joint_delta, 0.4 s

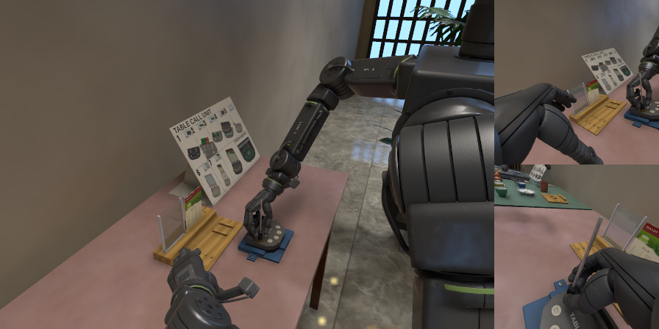R joints 82 40 -134 101 -6 1 113, 408 -82 66, -30 31 -90, 72 69 0, 17, tips 13 24 105, 20 54 105, 6 54 105, -8 34 56, -18 33 50. L joints -21 25 15 124 79 -61 -21, 379 196 182, 9 -61 -78, -87 34 -36, 81, tips 13 10 103, 18 -89 104, 3 -89 105, -11 -90 102, -24 -88 86. Torso joints 831. Base. Camera 121 520 630, 43 -77 -47, -88 -48 0

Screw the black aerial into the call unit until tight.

R506384507300366874426501t500500500r500500500l500500499 L499500500500501500500500 B500500500
